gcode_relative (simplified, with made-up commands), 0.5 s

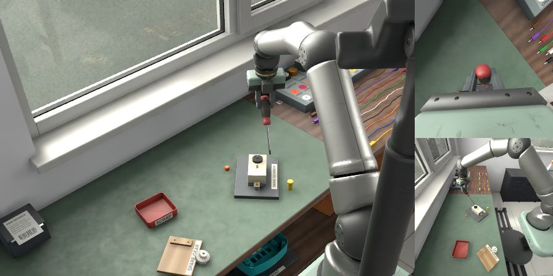R 610 -313 141, 8 -7 -99, -63 -78 0, 30. Base. Camera -283 645 1026, 62 -49 -61, -66 -75 -6

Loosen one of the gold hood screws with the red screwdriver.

G91 G1 X13.6 Y8.4 Z-9.6 A-3.6 B-4.9 C-7.7 S26.2
